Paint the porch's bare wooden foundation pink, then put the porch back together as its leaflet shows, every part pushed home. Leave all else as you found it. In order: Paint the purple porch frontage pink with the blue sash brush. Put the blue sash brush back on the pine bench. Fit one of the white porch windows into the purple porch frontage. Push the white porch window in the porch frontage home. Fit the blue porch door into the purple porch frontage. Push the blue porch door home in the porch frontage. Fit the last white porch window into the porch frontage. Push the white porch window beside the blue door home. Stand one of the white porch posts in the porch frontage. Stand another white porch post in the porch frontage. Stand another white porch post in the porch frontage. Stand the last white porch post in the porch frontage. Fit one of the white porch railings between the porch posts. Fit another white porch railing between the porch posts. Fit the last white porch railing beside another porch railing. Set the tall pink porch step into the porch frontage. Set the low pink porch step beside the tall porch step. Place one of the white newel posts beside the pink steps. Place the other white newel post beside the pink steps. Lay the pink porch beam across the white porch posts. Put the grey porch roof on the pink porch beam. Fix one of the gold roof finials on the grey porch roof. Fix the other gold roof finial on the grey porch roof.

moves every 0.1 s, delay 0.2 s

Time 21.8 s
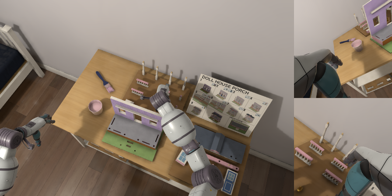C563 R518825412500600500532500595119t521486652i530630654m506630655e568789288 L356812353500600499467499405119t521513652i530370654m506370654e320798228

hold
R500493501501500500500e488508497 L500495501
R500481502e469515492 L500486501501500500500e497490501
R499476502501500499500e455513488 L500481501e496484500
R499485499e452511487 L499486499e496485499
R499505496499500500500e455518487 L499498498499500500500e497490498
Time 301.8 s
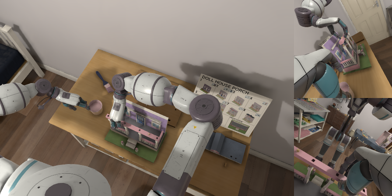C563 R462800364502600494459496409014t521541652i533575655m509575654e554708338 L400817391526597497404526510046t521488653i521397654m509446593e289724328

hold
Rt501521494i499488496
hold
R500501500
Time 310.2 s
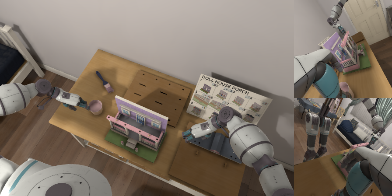C563 R568811344494600498400493497072t521512653i534604655m509604655e612715250 L400817391526597497404526510046t521488653i521397654m509446593e289723328

R547528504501517497500
R545528506501517497500
R541530505501516497500
R535529506501514497500e499508503
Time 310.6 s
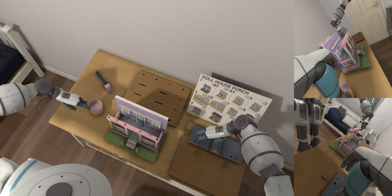C563 R589823346496600498402497522072t521512653i534604655m509604655e613722246 L400817391526597497404526510046t521488653i521397654m509446593e289724328

R525523506501510498500e499505505
R515517505501507498500
R506511502
R501502501501501499500
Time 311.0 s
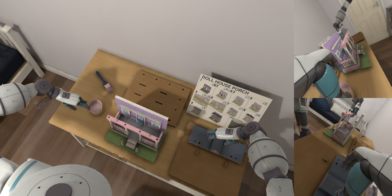C563 R602834348498600499408499539072t521512653i534604655m509604655e613725247 L400817391526597497404526510046t521488653i521397654m509446593e289724328

hold
hold
R500506501
R500513501t500503500i500499500m500498500
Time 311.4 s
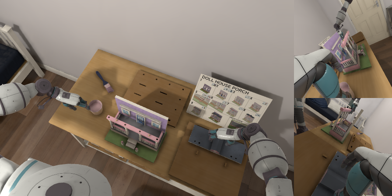C563 R603836348499600500409500541072t521512653i534604655m509604655e613725247 L400817391526597497404526510046t521488653i521397654m509446593e289724328

R500519500i500499500m500499500
R499519500t500507500i500498500m500497500
R499516500t500501500i500499500m500498500
R500512500t500501500i500499500
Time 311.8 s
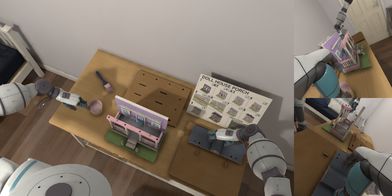C563 R603843348499600500409500541067t521516653i533603655m509603655e612728250 L400817391525597497404526510046t521488653i521397654m509446593e289724328

R500506500t500498500i500498500m500499500
hold
hold
Rt500501500i500499500m500498500
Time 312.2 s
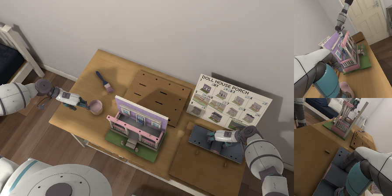C563 R603846348499600500409500541065t521516653i533601655m509601655e612730251 L400817391526597497404526510046t521488653i521397654m509446593e289724328

Rt500505500i500495500m500495500
Rm500495500
Rt500504500i500495500m500495500
Rt500499500i500495500m500495500
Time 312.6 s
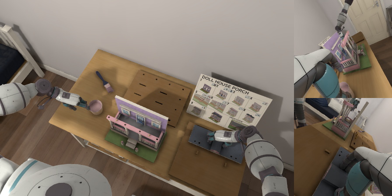C563 R603846348500600500409500541058t521519653i533597655m509597655e612730251 L400817391526597497404526510046t521488653i521397654m509446593e289724328

Ri500495500m500495500
Ri500494500m500499500
Rt500505499i500499499m500499499
Rt501512499i500497499m500496499
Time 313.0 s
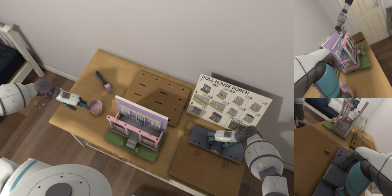C563 R603846348500600500409500541055t521518653i533592655m509593655e612730251 L400817391526597497404526510046t521488653i521397654m509446593e289724328

Rt501518498i499494499m500493498
R500499500i499493499
R500495500t501517498i499491499m500491498e500495500
R500489500e501492498
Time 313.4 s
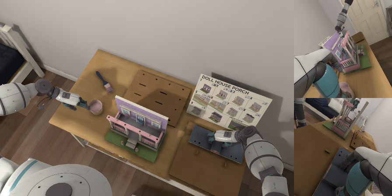C563 R603846348500600500409500541051t521521653i533592654m509592654e612730251 L400817391526597497404526510046t521488653i521397654m509446593e289724328

R500484500
R500484499
R500489500
R500495501
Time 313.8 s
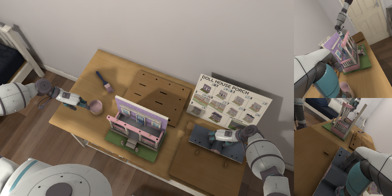C563 R603841348500600500409500541051t521521653i533592655m509592654e612727249 L400817391526597497404526510046t521488653i521397654m509446593e289724328

hold
hold
hold
hold
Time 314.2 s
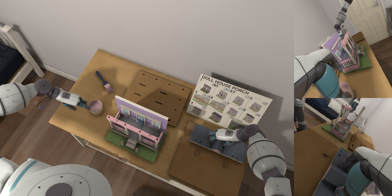C563 R603839348500600500409500541051t521521653i533592655m509592654e612727249 L400817391526597497404526510046t521488653i521397654m509446593e289724328

R497491498
R494482496500499501500
R487471491500498501500
R480464486500497501500e502485476
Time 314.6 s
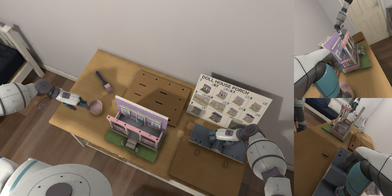C563 R603837348499600500409499541051t521521653i533592655m509592654e613725246 L400817391526597497404526510046t521488653i521397654m509446593e289724328

R473460484500497501500e502484473
R469460482499497501500e501488471
R467463481e500493471
R466461484500498501500e499493473
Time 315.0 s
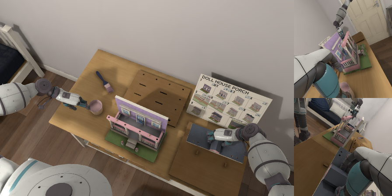C563 R591821341498600499407499537051t521521653i533592655m509592655e613720235 L400817391526597497404526510046t521488653i521397654m509446593e289724328

R463464484499497502500
R460468484
R458468488499498501500
R456470491
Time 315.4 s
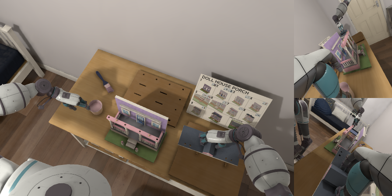C563 R576805334498600499406498534051t521521653i533592655m509592655e613718224 L400817391526597497404526510046t521488653i521397654m509446593e289724328

R454473495500498502500
R452476499e500493507
R450480503
R449483506499500501500
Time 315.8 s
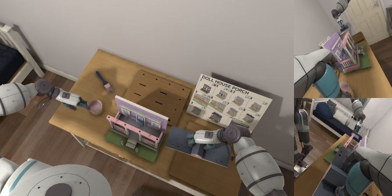C563 R559795331497600499405498532051t521521653i533592655m509592655e613716223 L400817391526597497404526510046t521488653i521397654m509446593e289724328

R449488510
R449490514e500488537
R449493517501501500500e499486541
R449495519e497486545
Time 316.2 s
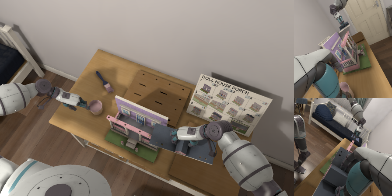C563 R534788335497600497405498532051t521521653i533592655m509592655e613712235 L400817391525597497404526510046t521488653i521397654m509446593e289723328

R450498522501501501500e494487550
R451499524501502501500e491487552
R452502525500503500500e487487556
R452504526501503500500e484487556
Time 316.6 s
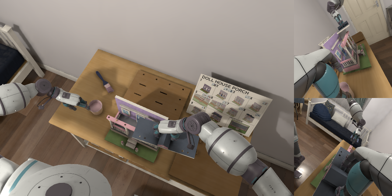C563 R515787343497600498406498533051t521521653i533592655m509592655e611706257 L400817391526597497404526510046t521488653i521397654m509446593e289724328

R453504527501503500500e480487556
R454506527501503500500e477488556
R457508527502503500500e475489553
R462509526502504499500e475490547
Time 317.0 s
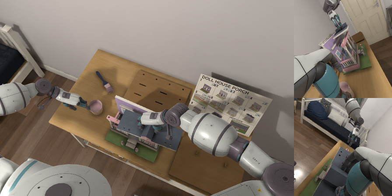C563 R495789354498600497407500537051t521521653i533592655m509592655e602700282 L400817391525597497404526510046t521488653i521397654m509446593e289723328

R473507521502504499500e478492535
R483507513501503500500e485495522
R493505506501502500500
hold
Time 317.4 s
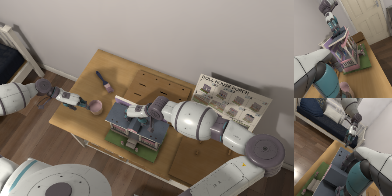C563 R480793364500600498409501542051t521521653i533592655m509592655e593696298 L400817392526597497404526510046t521488653i521397654m509446593e289724328

hold
hold
R500501503
R501502505
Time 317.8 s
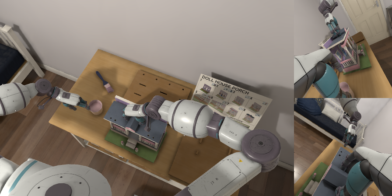C563 R480793364500600499410500543051t521521653i533592655m509592655e592696298 L400817391526597497404526510046t521488653i521397654m509446593e289724328

R501502505
R501501504501500500500
R501500502
R501500500
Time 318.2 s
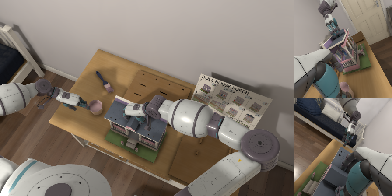C563 R480794366500600499410500543051t521521653i533592655m509592655e592697299 L400817391526597497404526510046t521488653i521397654m509446593e289724328

hold
hold
R502499501
R503499503
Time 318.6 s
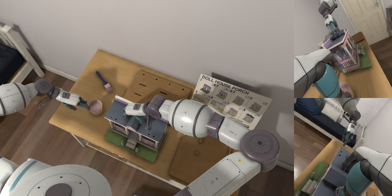C563 R481795366500600500410500543051t521521653i533592655m509592655e592697299 L400817391526597497404526510046t521488653i521397654m509446593e289724328

R503499502
hold
hold
hold
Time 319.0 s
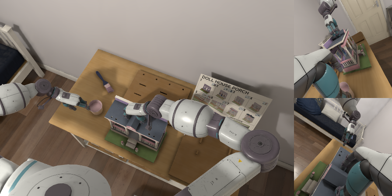C563 R481794367500600500410500543051t522521653i534592655m510592655e593698298 L400817391526597497404526510046t521488653i521397654m509446593e289724328

R500500501
R498500500502501499500
hold
R499499500
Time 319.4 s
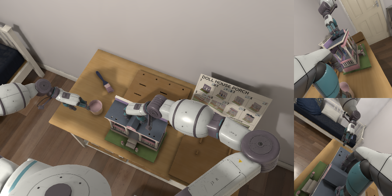C563 R481795366500600500410500543051t522521653i534592655m510592655e593697299 L400817391526597497404526510046t521488653i521397654m509446593e289724328

hold
hold
R500500500
R500502500
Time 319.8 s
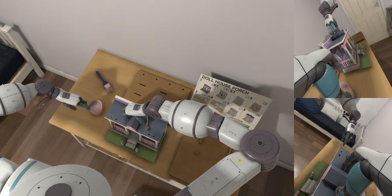C563 R481795366501600501410500544051t521521653i534592655m510592655e592697299 L400817391526597497404526510046t521488653i521397654m509446593e289724328

R500503500
R500503501
R500502500
R500502500
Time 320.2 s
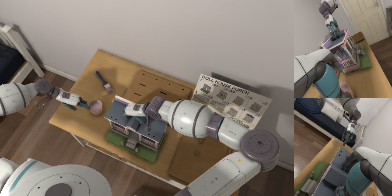C563 R481796366501600501410500544051t521521653i534592655m510592655e592697299 L400817391526597497404526510046t521488653i521397654m509446593e289724328

hold
hold
hold
R500501500
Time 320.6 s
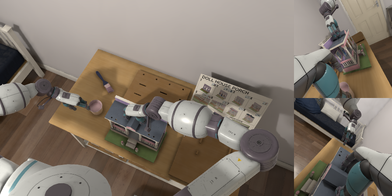C563 R481797366501600501410500544051t521521653i534592655m509592655e592698299 L400817391526597497404526510046t521488653i521397654m509446593e289724328

R500503500499500500500
R500504500
R501504500
Rt502518497m499491497
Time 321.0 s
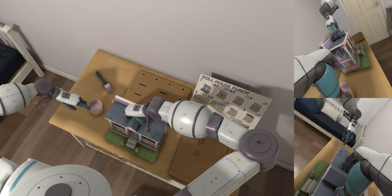C563 R481798366501600501410500544051t521521653i533592655m509592655e592698300 L400817391526597497404526510046t521488653i521397654m509446593e289724328

hold
hold
hold
R500501500
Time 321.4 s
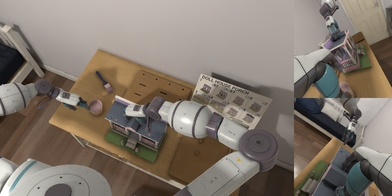C563 R481798366500600501410500543051t521521653i533592655m509592654e592699300 L400817391526597497404526510046t521488653i521397654m509446593e289724328

R500500500t501513498i500494499m499493498
Rt500504500i500498500m500498500
R501499500t500499500i500501500m500501500
hold
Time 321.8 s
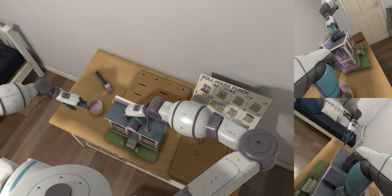C563 R481798366500600500410500543051t521520653i534592655m509592654e592699300 L400817391526597497404526510046t521488653i521397654m509446593e289724328

R500500500i500501500m500501500
Rt500499500i500501500m500501500e499497501
Rt500497500i500503500m500503500
Rt500494500i500507500m500507500
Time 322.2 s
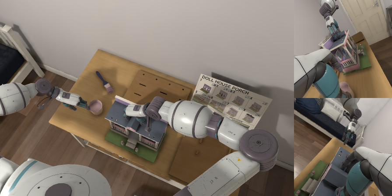C563 R481798366501600501410500544055t521519653i534593655m509594655e592698300 L400817391526597497404526510046t521488653i521397654m509446593e289724328

Rt500496500
Rt500499500
Rt500501500
hold
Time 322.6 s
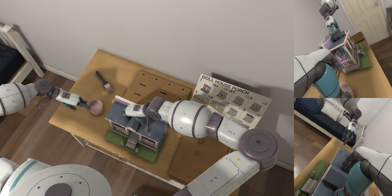C563 R481798366501600501410500544066t521514653i534600655m509601655e592698300 L400817391526597497404526510046t521488653i521397654m509446593e289724328

hold
R500495500
R500490500
R500486500
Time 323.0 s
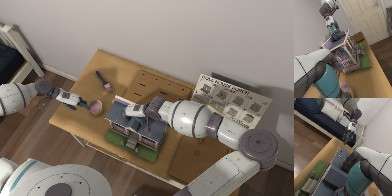C563 R481797366501600501410500544066t521515653i534600655m509601655e592698300 L400817391526597497404526510046t521488653i521397654m509446593e289724328

R500485500499500501500
R500486501e500493497
R500489501e499492498
R500494500e500496499
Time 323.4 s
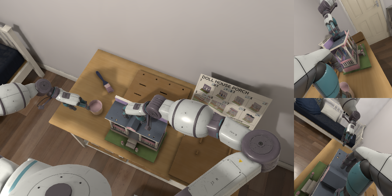C563 R481791366500600500410500544066t521515653i534600655m509601655e593695298 L400817391526597497404526510046t521488653i521397654m509446593e289724328

Re500499500
hold
hold
hold
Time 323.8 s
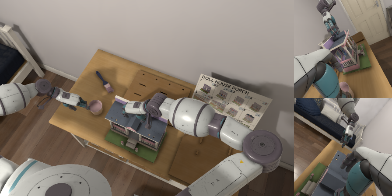C563 R481789367500600500410500544066t521515653i534600655m509601655e593694297 L400817391526597497404526510046t521488653i521397654m509446593e289724328

hold
Ri499502500m500499499
Rt500494501i497509501m499486494
Rt500483501i494519501m498464475
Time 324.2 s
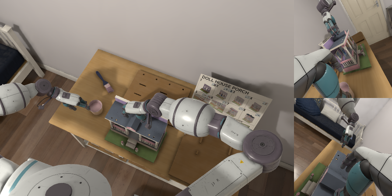C563 R481789366500600500410500544066t521515653i534600655m509601655e593694297 L400817391526597497404526510046t521488653i521397654m509446593e289724328

Rt500478500i492520500m499458453
Rt501480498i493515498m501473450
Rt500488497i494510497m501490472
Rm501497490
